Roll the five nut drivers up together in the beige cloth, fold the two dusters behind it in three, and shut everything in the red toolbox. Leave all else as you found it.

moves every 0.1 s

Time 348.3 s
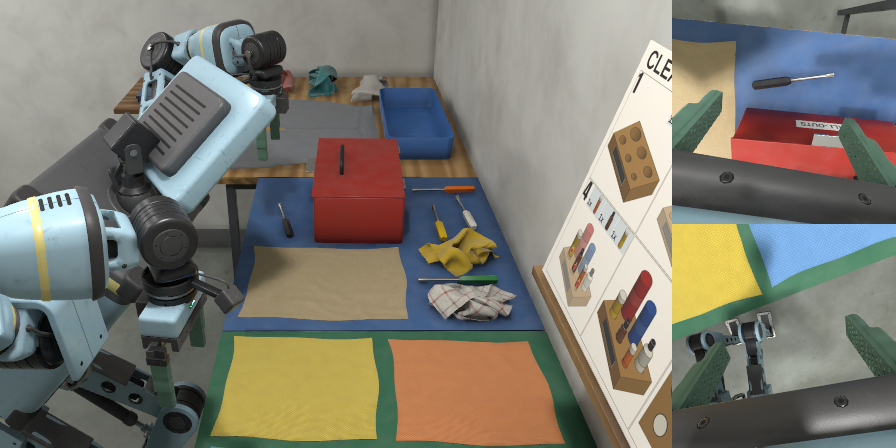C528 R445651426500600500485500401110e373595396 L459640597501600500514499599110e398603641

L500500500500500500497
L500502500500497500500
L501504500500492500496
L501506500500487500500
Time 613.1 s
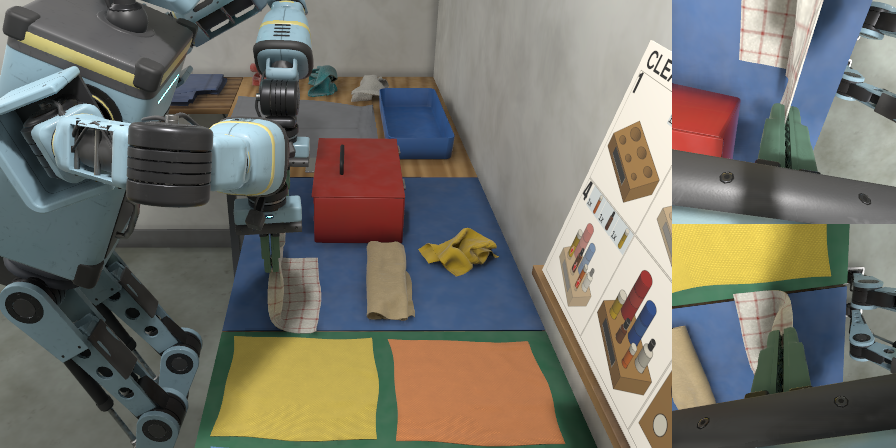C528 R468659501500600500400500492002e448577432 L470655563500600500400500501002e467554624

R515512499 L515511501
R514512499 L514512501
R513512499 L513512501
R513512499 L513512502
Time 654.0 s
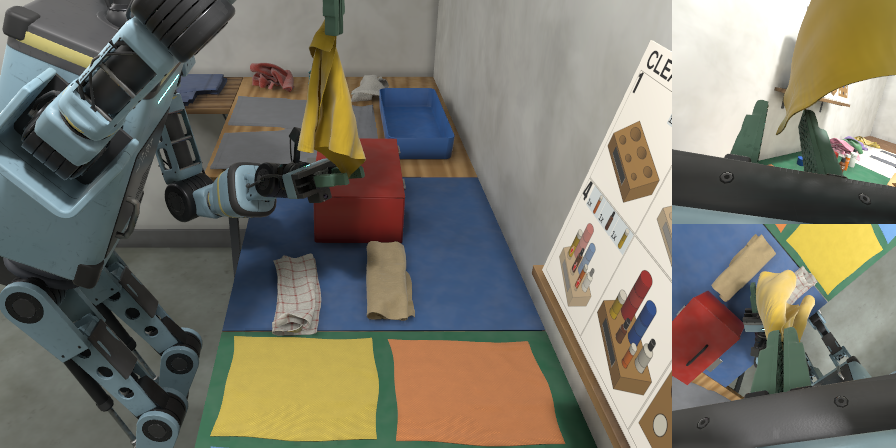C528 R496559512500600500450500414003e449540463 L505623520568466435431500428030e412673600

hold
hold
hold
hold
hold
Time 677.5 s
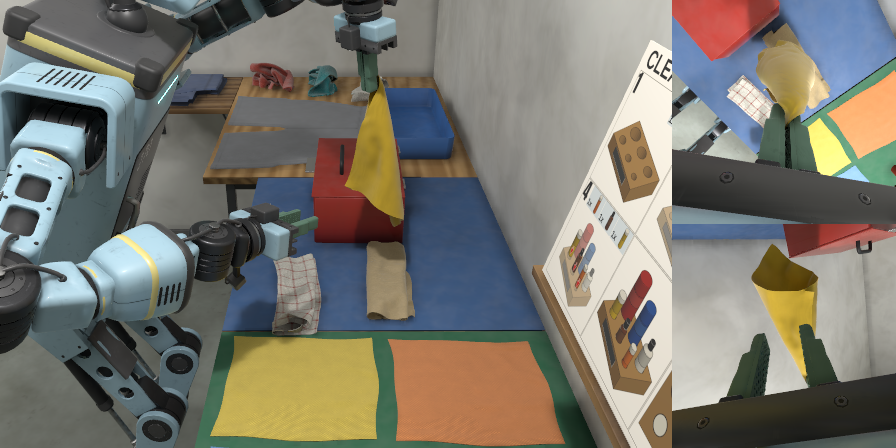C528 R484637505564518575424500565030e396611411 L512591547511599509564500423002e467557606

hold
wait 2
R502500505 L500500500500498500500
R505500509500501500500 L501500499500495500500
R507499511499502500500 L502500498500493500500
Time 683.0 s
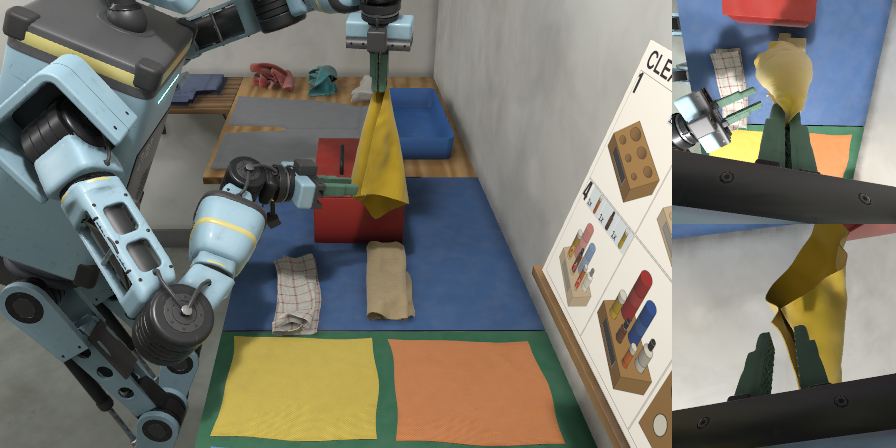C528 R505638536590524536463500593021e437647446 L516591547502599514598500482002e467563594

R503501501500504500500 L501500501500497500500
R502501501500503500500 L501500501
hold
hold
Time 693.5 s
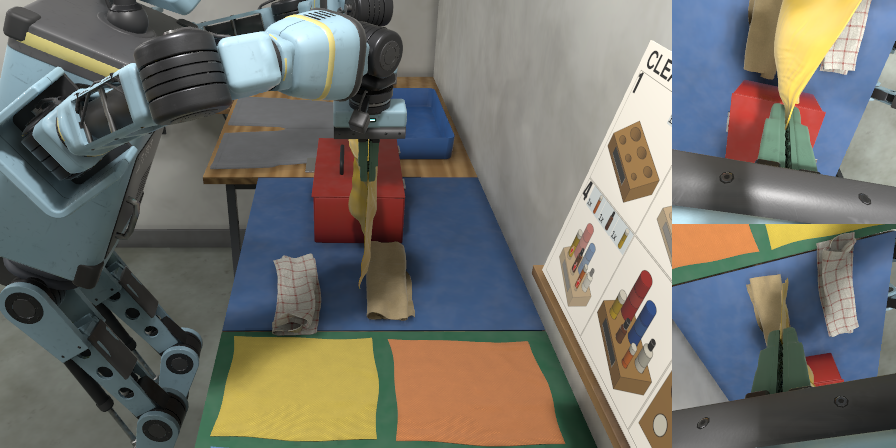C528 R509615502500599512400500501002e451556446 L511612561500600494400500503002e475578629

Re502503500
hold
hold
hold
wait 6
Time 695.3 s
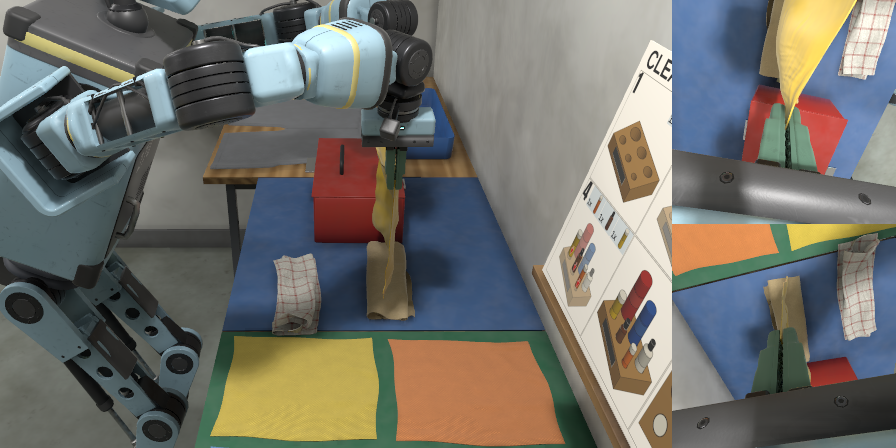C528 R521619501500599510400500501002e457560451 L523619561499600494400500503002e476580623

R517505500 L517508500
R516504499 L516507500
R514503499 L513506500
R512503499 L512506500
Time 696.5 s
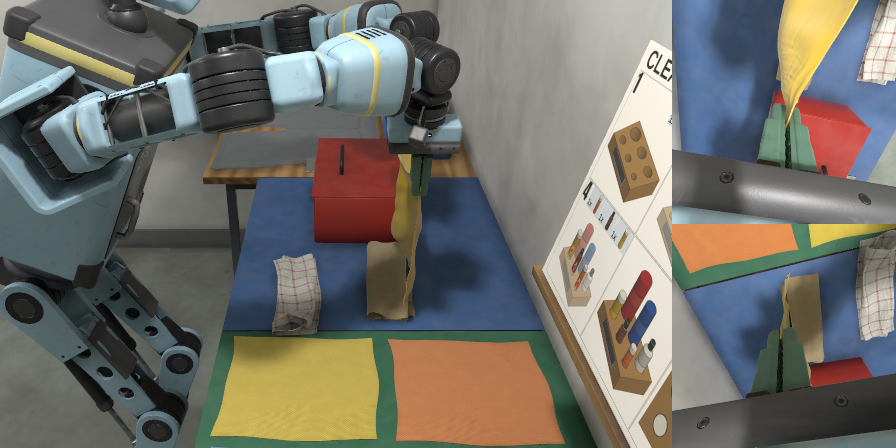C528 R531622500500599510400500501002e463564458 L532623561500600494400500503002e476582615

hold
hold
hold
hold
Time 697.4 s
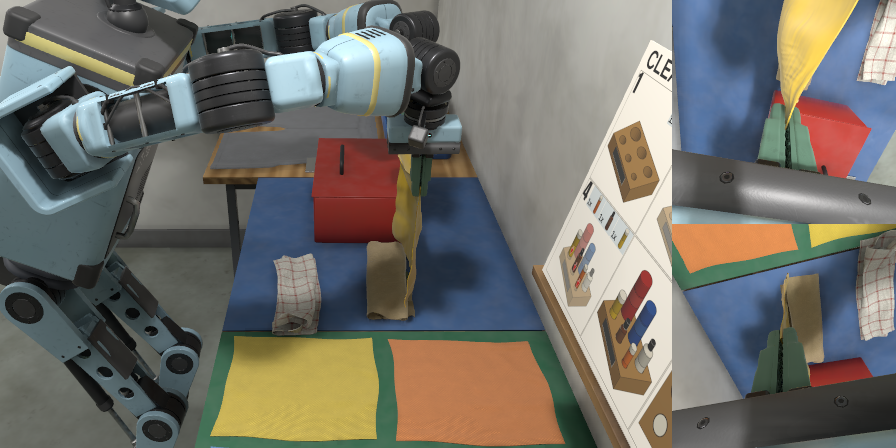C528 R530622500500599510400500501002e463565458 L532624561500600494400500503002e476583615

R497515500e498502496 L496515500
R496515501e499504495 L495516500
R492517500 L493517500
R490516500 L490516500
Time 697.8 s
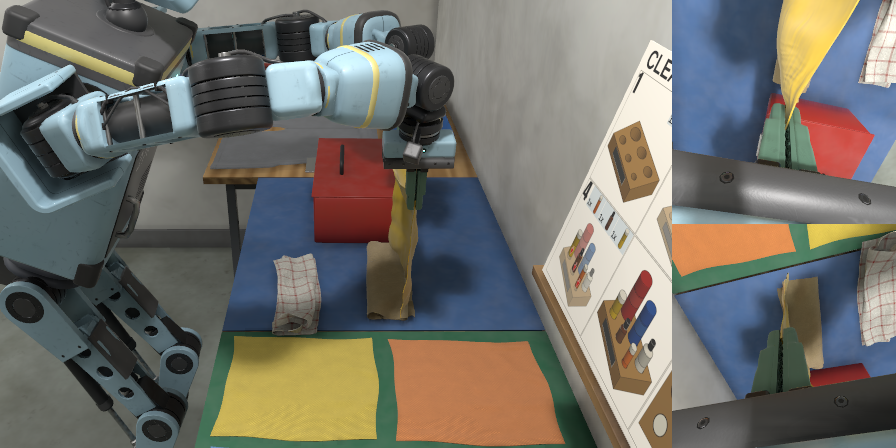C528 R528629500500599510400500501002e462566456 L530630561500600495400500503002e476586618

R487516499 L486514500
R485513500 L484511501
R483511500 L483510501
R483510500 L483509501
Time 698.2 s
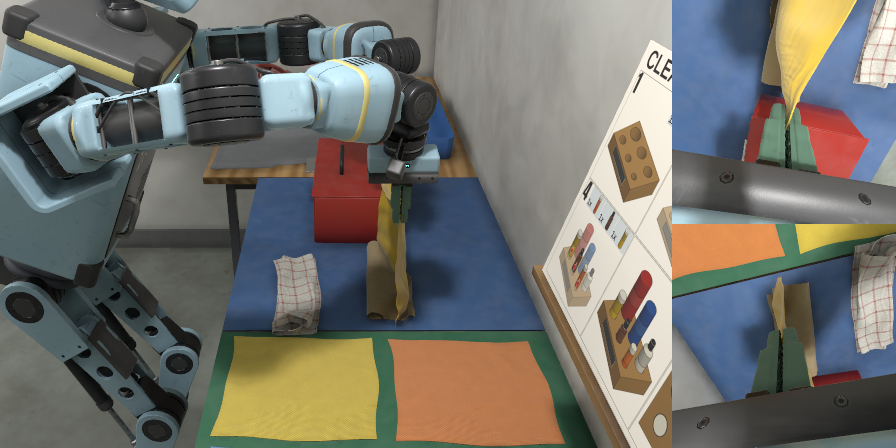C528 R522635500500599510400500501002e460567451 L524636562500600495400500503002e476589625

R483510499 L483509500
R483510499 L483509500
R483510499 L483509500
R483509500 L482508501
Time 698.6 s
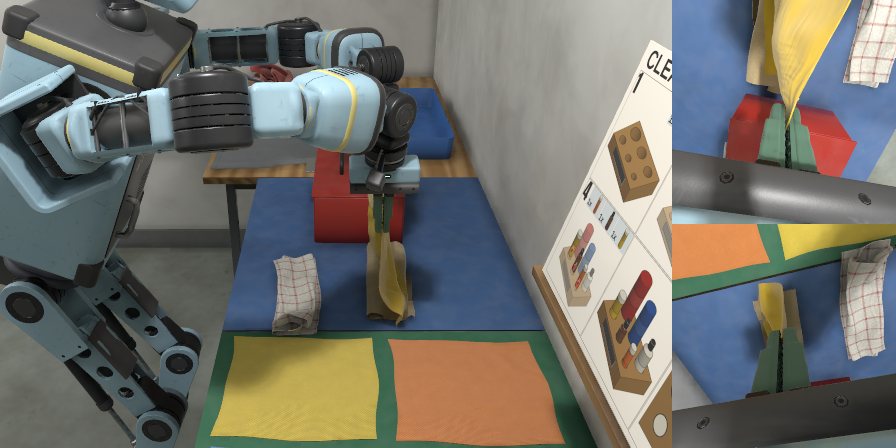C528 R515639500500599510400500501002e457567447 L517640562500600495400500502002e476591630

R483509500e494498493 L482509501
R483509500e493498492 L483509501
R483510500e493500491 L483509500
R484508500501500500500e495501493 L484508500
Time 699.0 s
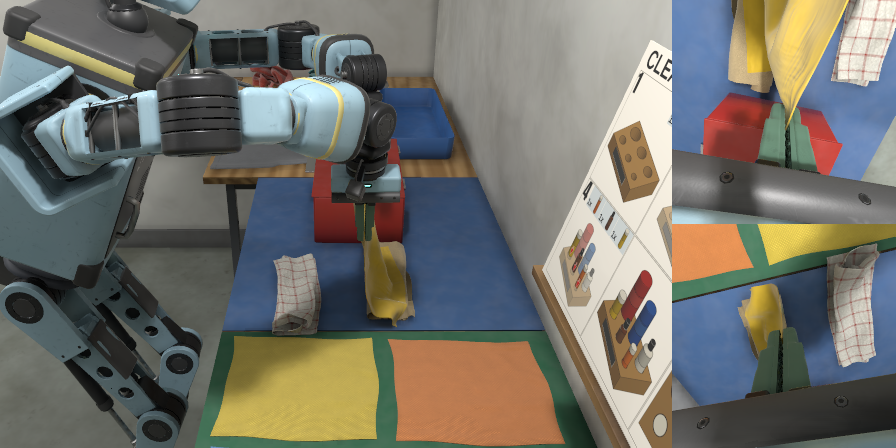C528 R508643500500599510400500501002e454567443 L509643562500600495400500503002e475594634

R485509500 L485509500
R487507500 L487507500
R489506500 L489506501500500501500
R492505500 L491505501
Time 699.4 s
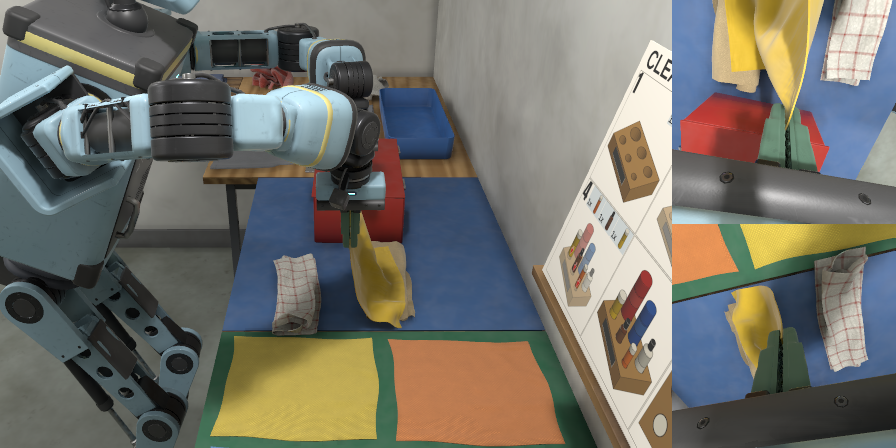C528 R502646500500599511400500501002e452568440 L503647562500600495400500502002e475596636

R495503500
hold
L500500499
hold
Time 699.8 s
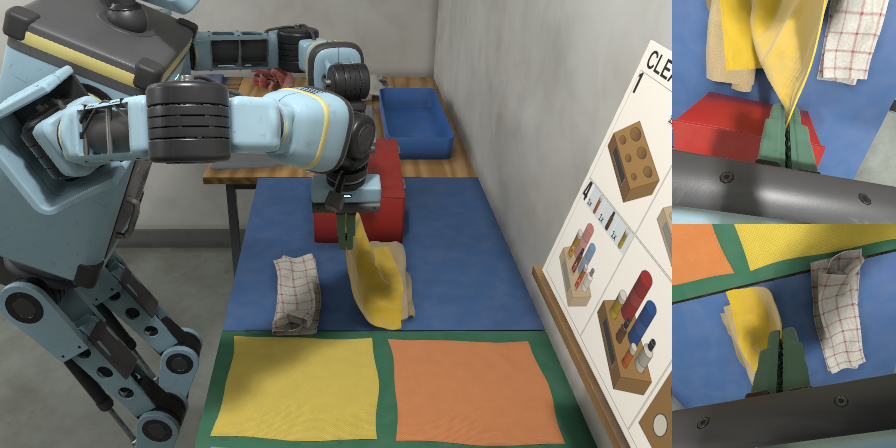C528 R500647500500599511400500501002e452568440 L502647562499600495400500502002e475596637

L500500500
hold
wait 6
R495502500 L495502500
R490503500 L489504500
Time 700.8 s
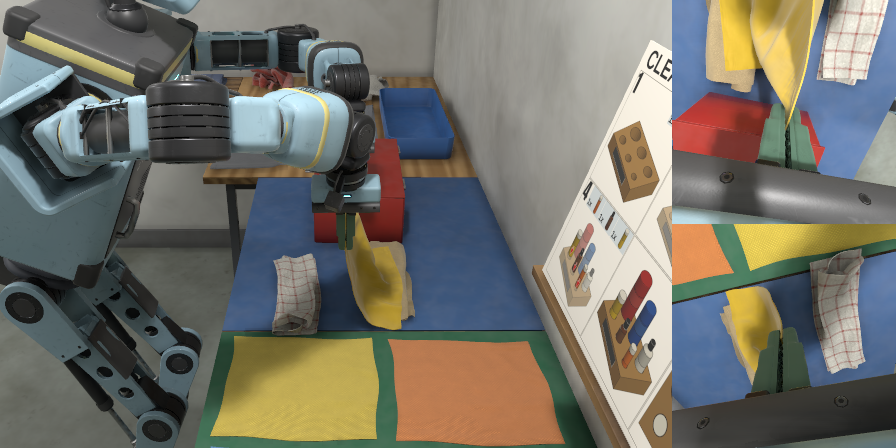C528 R500647500500599511400500501002e452568440 L502648562499600495400500502002e475596637

R486503499 L485505500
R483504499 L483505501e499499505
R481505500 L481506501
R481504500e493508489 L481506501
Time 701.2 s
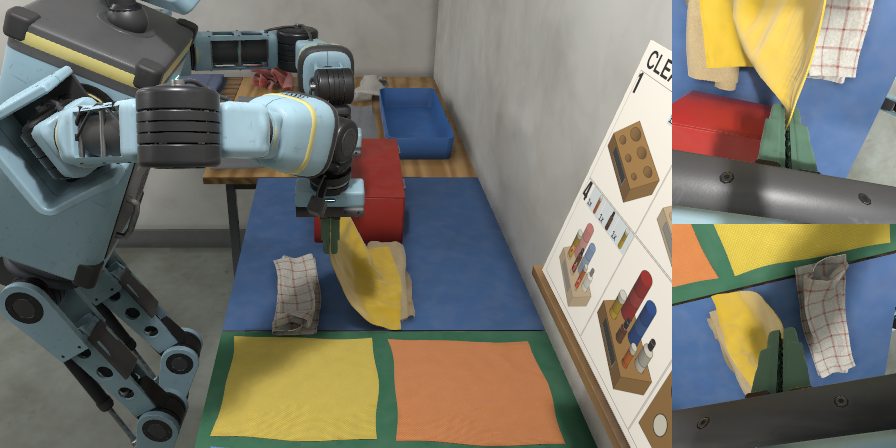C528 R493649500500599511400500501002e449568437 L495650562500600495400500502002e474597639

R481503500500499500500e493509489 L481505500
R481504500 L481504500
R483504500 L482504501
R485503500 L485503501
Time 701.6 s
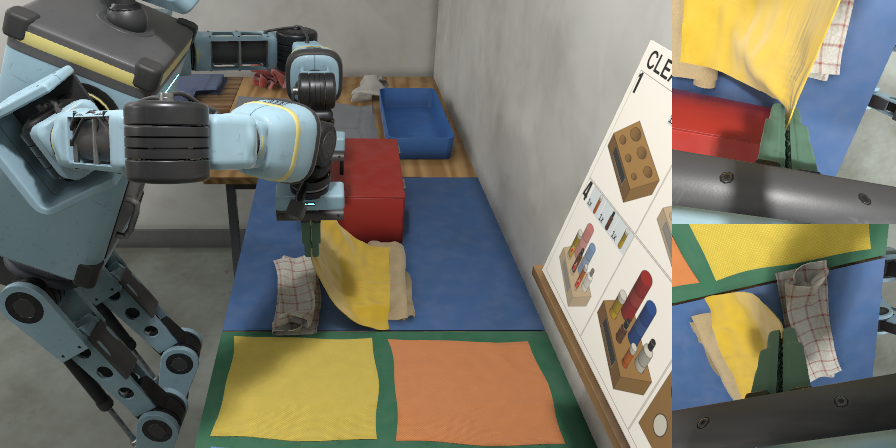C528 R485651500500599511400500501002e447571433 L487652562500600495400500502002e473598641

R487502500 L487503500
R490501500 L489503500
R494501500
hold
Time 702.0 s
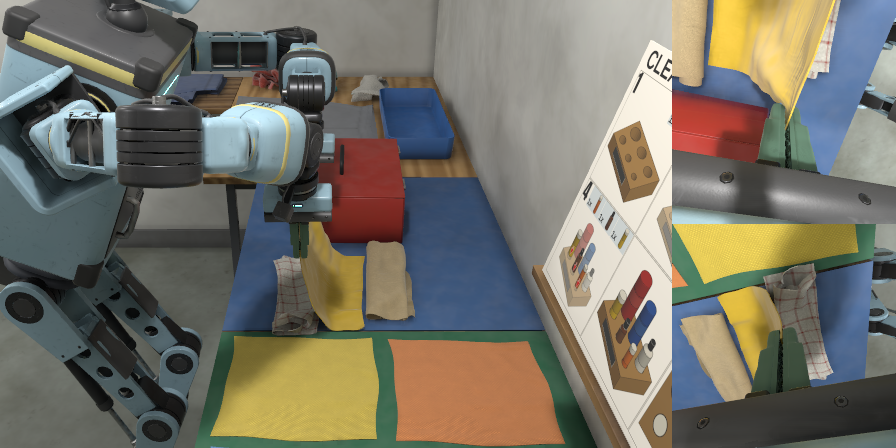C528 R481651500500599511400500500002e445571431 L482653562500600495400500502002e473599642

L500500500
hold
hold
hold
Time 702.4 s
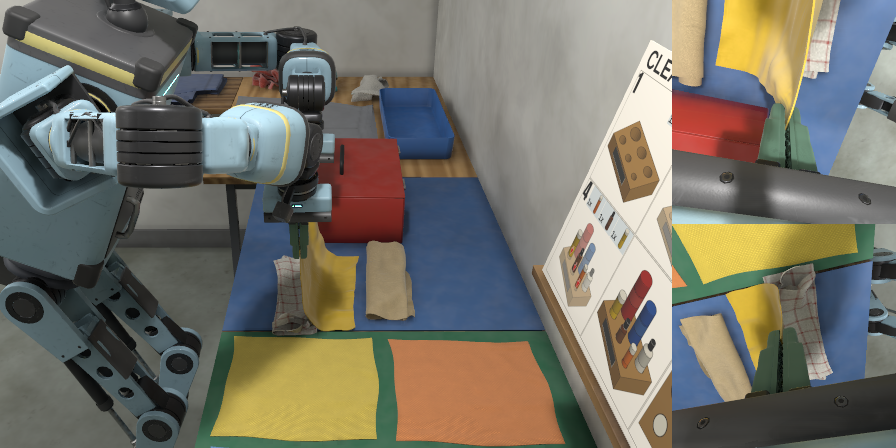C528 R480651500500599511400500501002e445572431 L482653562500600495400500502002e473599642

hold
hold
hold
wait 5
R504501500 L504501500501500500500
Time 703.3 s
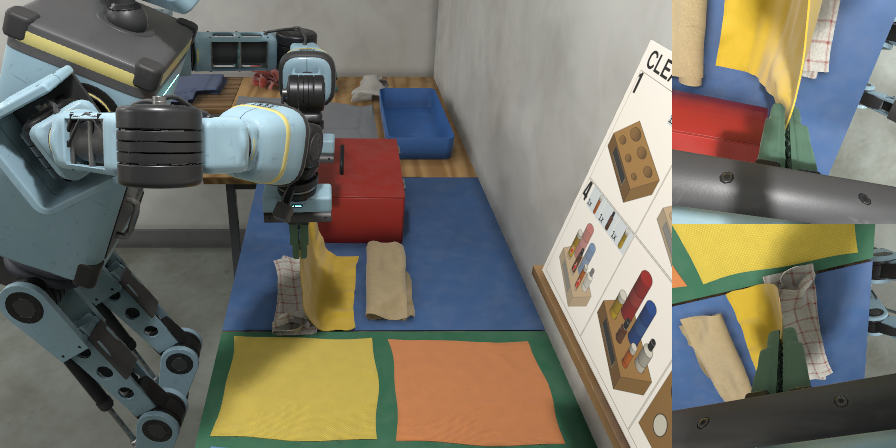C528 R480651500500599511400500501002e445572431 L482653562500600495400500502002e473599642

R509502499499500500500 L509502499503500500500
R512503499 L512503498503501500500
R514504499499500500500 L514504498503501500500
R514506499 L514506499502500499500
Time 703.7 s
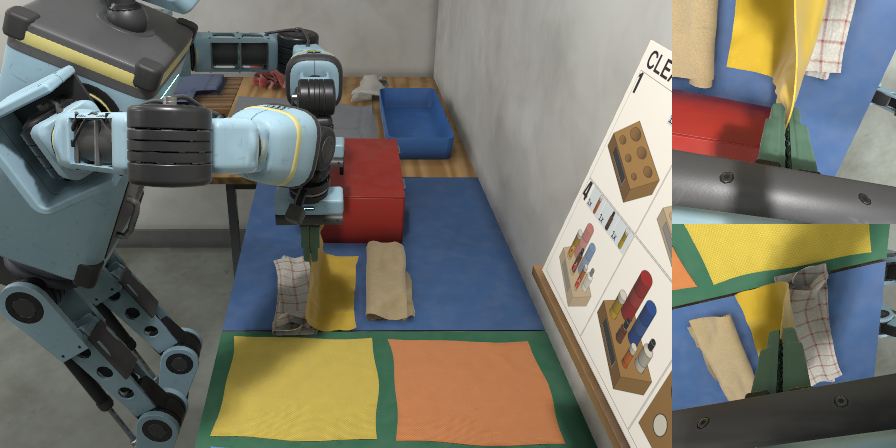C528 R485653500500600509400500501002e447572433 L487654562499600499400499503002e474598638

R514508500 L514508500
R514509500e508501508 L514509500
R514510500 L513510500
R513511500 L513511499
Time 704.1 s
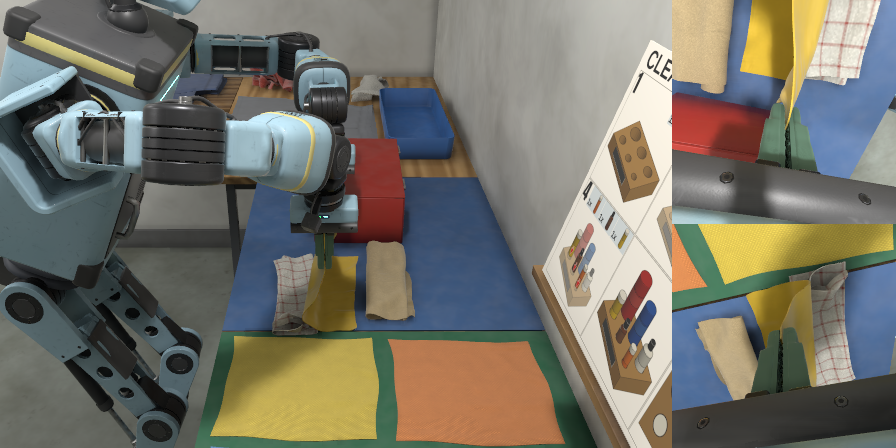C528 R491657500500600509400500501002e451573436 L493658562500600500400500503002e475600637

R513512500 L513511499
R513512500 L512511499
R512512500 L512511500
R512511500 L512512500
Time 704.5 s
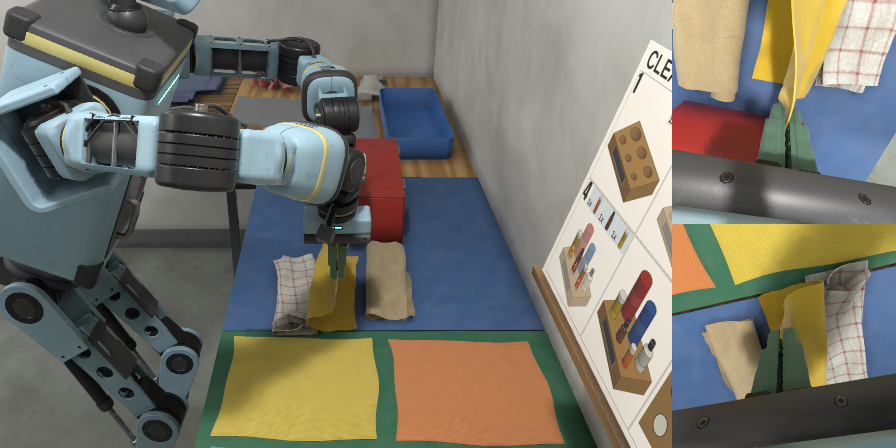C528 R497662500500600509400500501002e454576439 L499664562500600500400500503002e475603635

R512511500 L512512500
R513512500 L513511499
R512512500 L512511499
R512511500 L511511500
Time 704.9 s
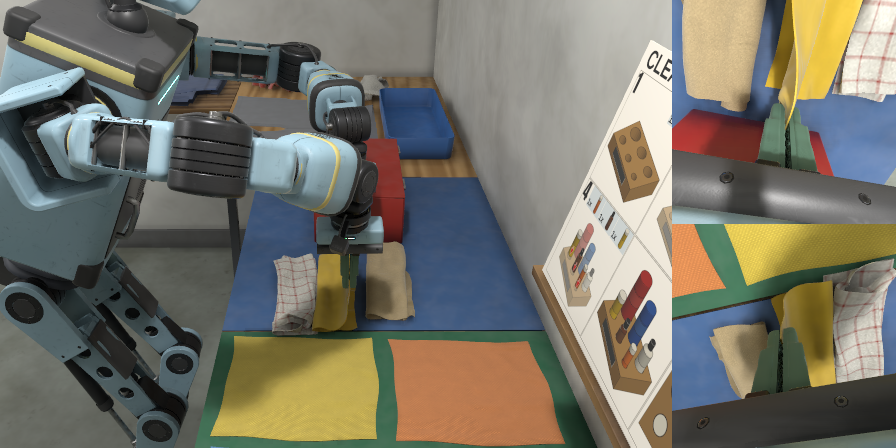C528 R503667499500600509400500501002e457580441 L504669561500600500400500503002e475605632

R511510501 L511510500
R510509501 L511509500
R508509500 L509508500
R507507500 L507507500
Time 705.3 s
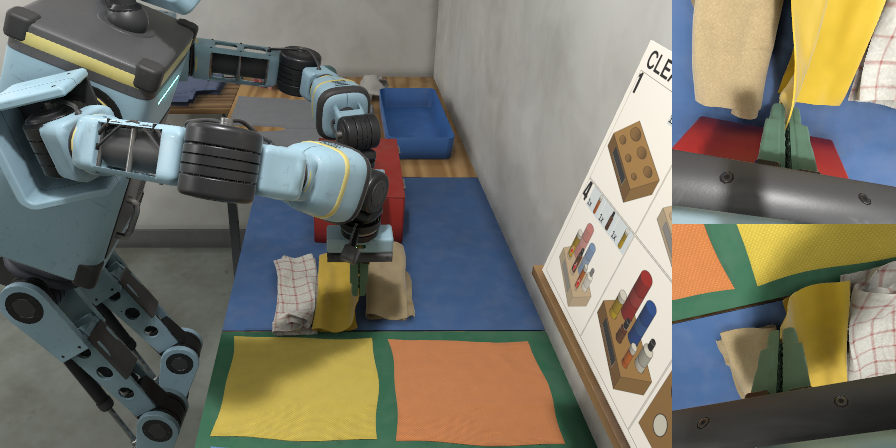C528 R506672500500600509400500501002e460582444 L508672561500600500400500503002e475607630

R506505500 L505505500
R504503500 L503503500
hold
hold
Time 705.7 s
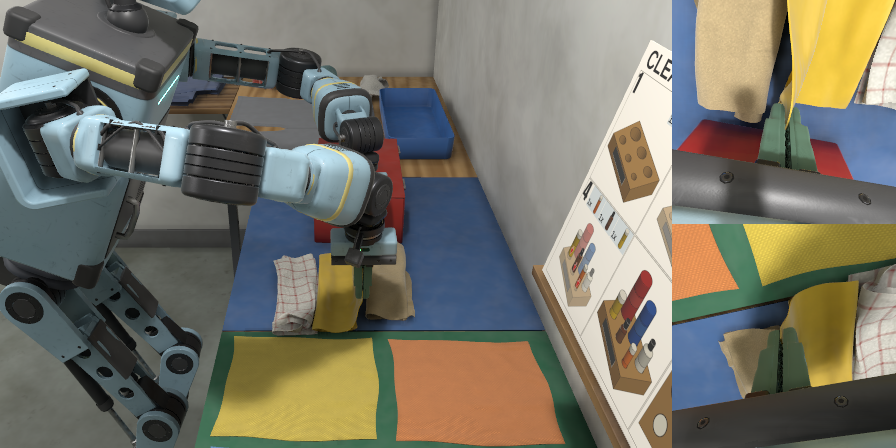C528 R508673500500600509400500501002e460584445 L509673561500600500400500503002e475608630

hold
hold
R502504500 L503503499
R504507500 L506506499
R505511500 L508509499
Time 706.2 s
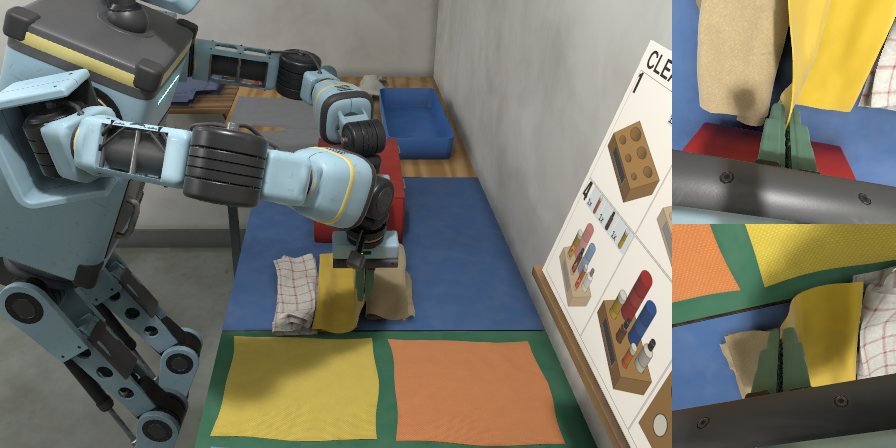C528 R509675499500600509400500501002e461585445 L511675561500600500400500503002e475609629

R504512500500500499500 L508510499500500499500
R498511499501499496500 L502509500501500495500
R492506500502499492500 L495506500500500492500
R488503500502500490500e488503483 L491503499499500490500
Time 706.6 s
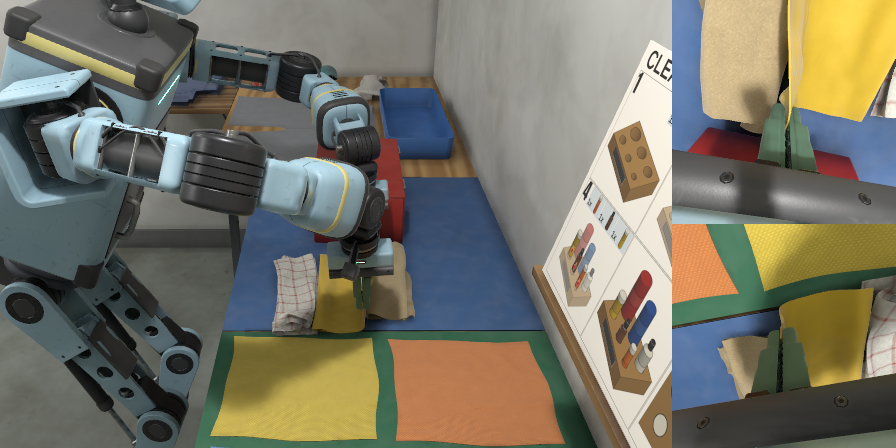C528 R507678499508599510400508500002e460586444 L511678561508600500400508503002e475610629

R487501501503500490500e486504481 L489502500499500489500
R487502501503499489500e486504482 L489502500500500488500
R487502501503499488500e484508481 L489502500500500487500
R488503501503499488500e483514480 L489502500500500487500
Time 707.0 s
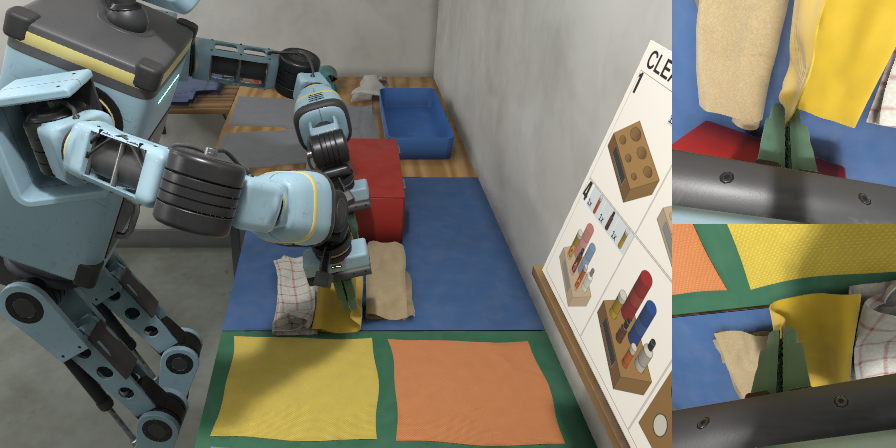C528 R503679500522597513402522500002e454589436 L507679561524597499403524502002e474610634

R489503501504499488500 L489502501500500487500
R488505501504499488500 L489504501500500487500e499501504
R489504501503499488500 L490503501500500487500
R489507501502499488500 L490505501500500488500
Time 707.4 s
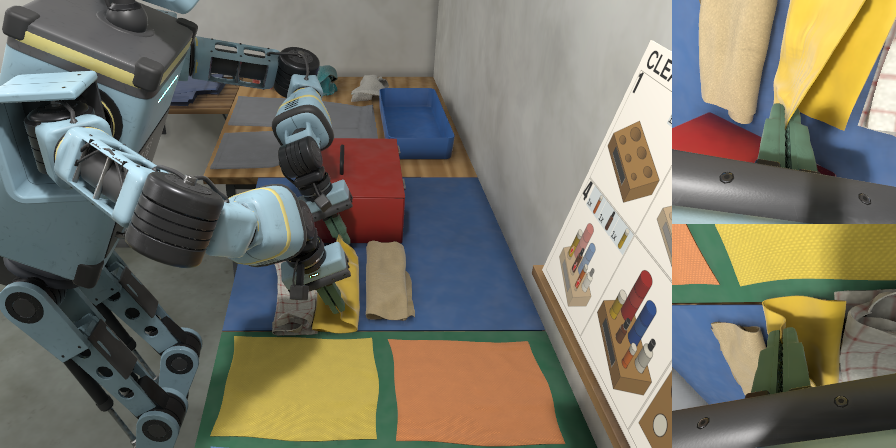C528 R497681500540590518409541500002e447594429 L502680561545589499411545503002e473610635

R490507501503499488500 L490507501499500488500
R491507501503499489500 L491505500499500488500
R491507501503499490500 L492505500500500489500
R492507501502499491500e486520492 L493505500500500490500
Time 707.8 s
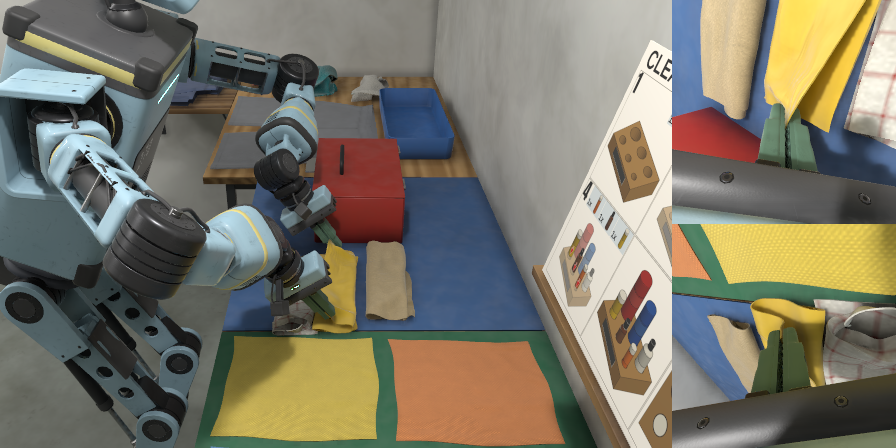C528 R493684500553582522416554501002e441602425 L498683561559581498419559502002e472614635

R493506502502499492500e485522493 L495505500500500492500
R494505505502498494500e481529494 L496504500500500494500
R496503504502499496500e474535493 L497503500500500495500
R498503497501500497500e473531494 L497503500500500496500
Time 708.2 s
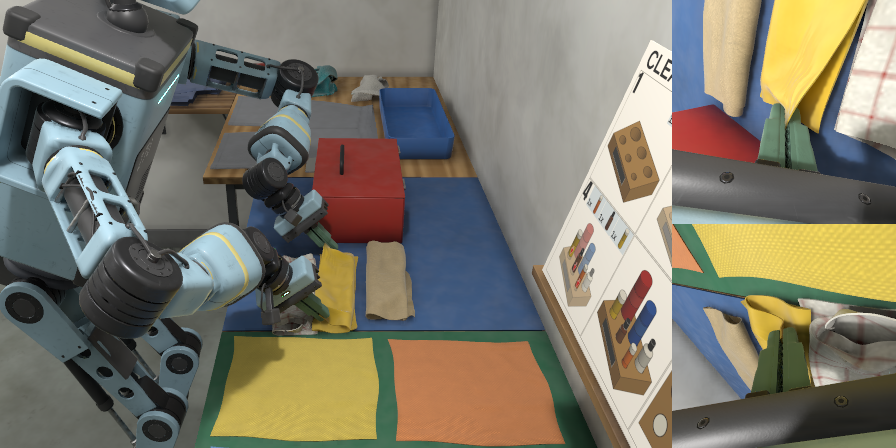C528 R491686501558577524420560501002e433614422 L497684561566576498425566502002e472617634

Re484516496
R500500498500500499500
L500500500
hold
hold
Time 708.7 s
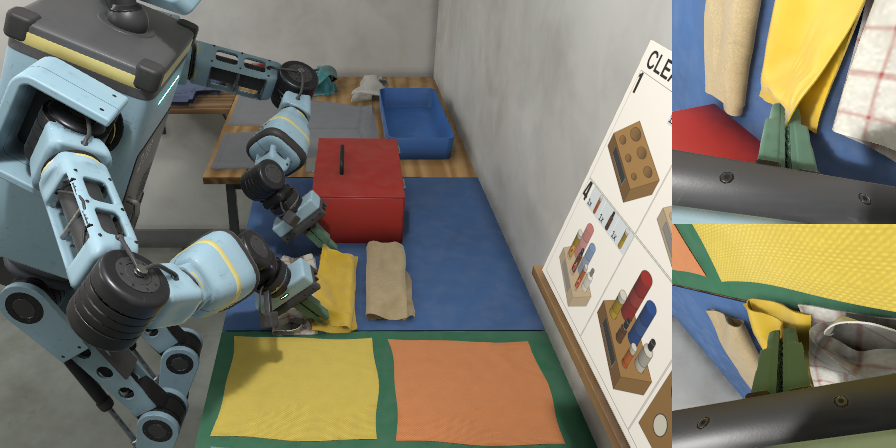C528 R490687500560576524421562501002e429618421 L496685561567574498426567502002e472618633

R501500500500500500510 L501500500500500500510
L502499500
R502499501 L502498501
R502498501 L502498500
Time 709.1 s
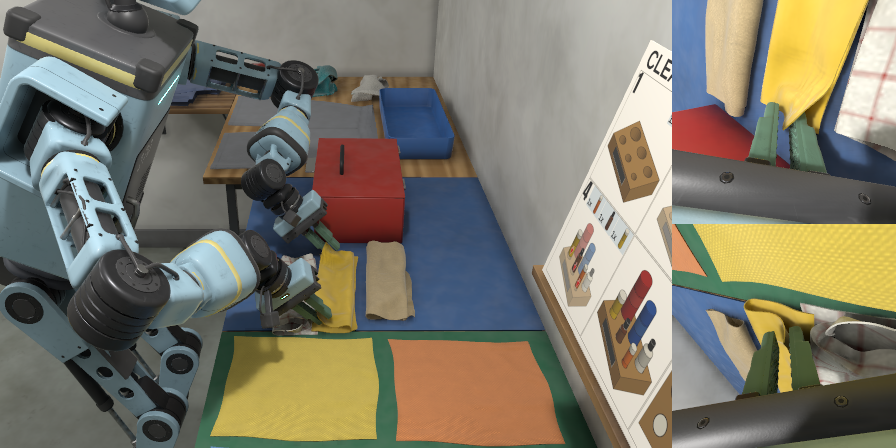C528 R491687500560576524421562501012e429618421 L497684561567574498426567502012e472618634

L501499500
hold
R497497499 L497497500
R494494498 L494494500
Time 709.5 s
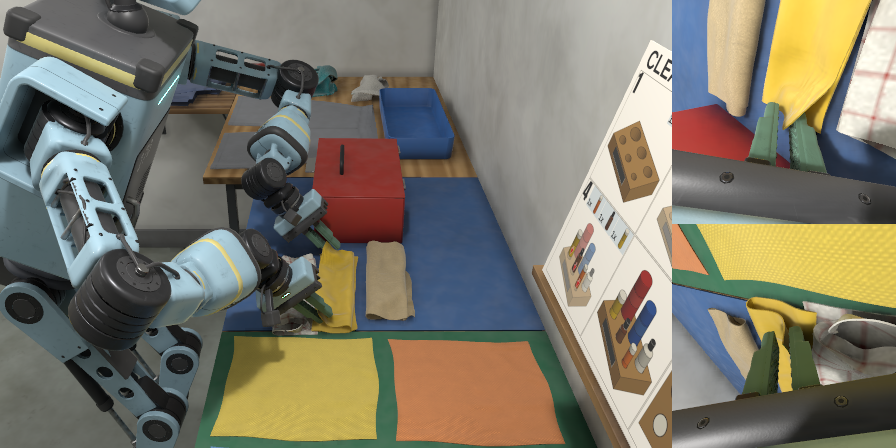C528 R491686500560576524421561501012e429618421 L497684561567574498426567502012e472617634

R492492497499500501500 L491493500500500501500
R491492496499500502500 L490492501500500503500
R491492496500500505500 L490491501500500505500
R491490497500500508503 L490490500501500508503
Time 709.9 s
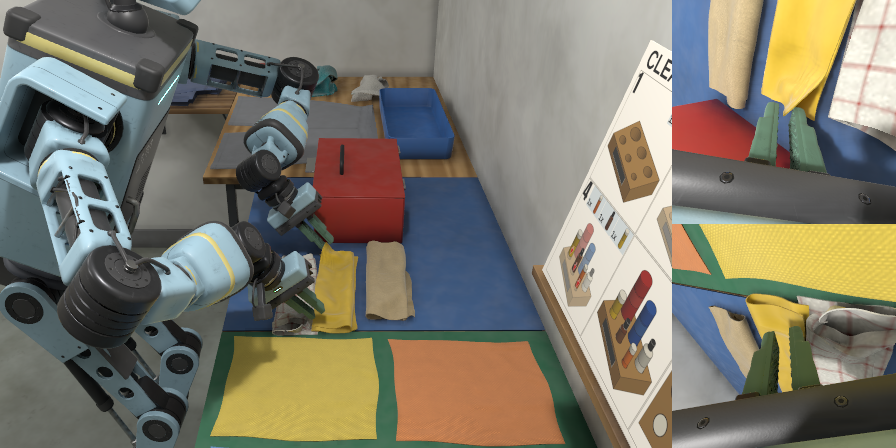C528 R487682499557579524419559500012e427615419 L493680562564577498423564502012e472616635

R492485497500500512500 L491485500501500512500e503484504
R493479498499500515500 L494479500501500515500
R496475499499500517500 L496475500500500516500
R498476499500500516500 L498476500500500516500
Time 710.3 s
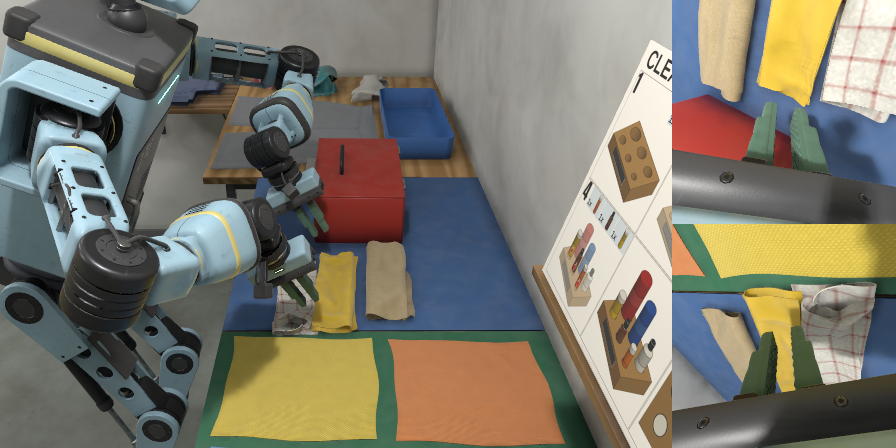C528 R484674498540589524409541501015e429608418 L490672561547588499412547502015e473608637

R499485500500500510500 L499484500500500510500
L500494500
R499500500
hold
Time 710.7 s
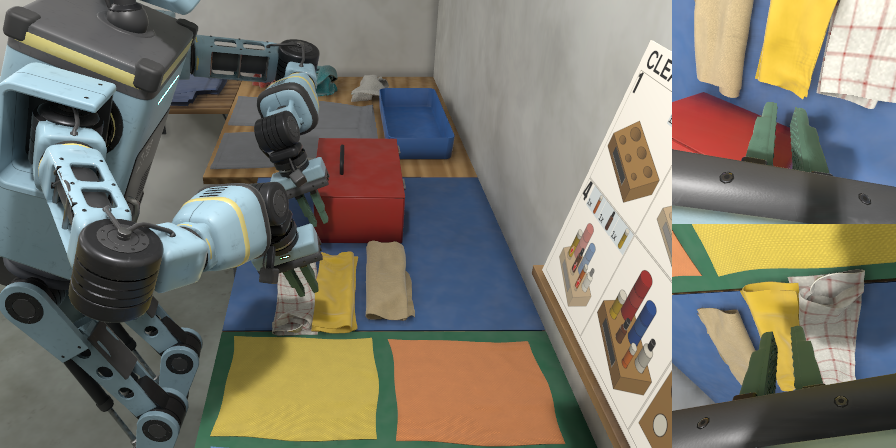C528 R484670498532592524406533501015e430606419 L489668562539592499408539502015e474606638

L500499500500501500507
L498495501502504501500
L496489503503509502508
L494484503504513503500
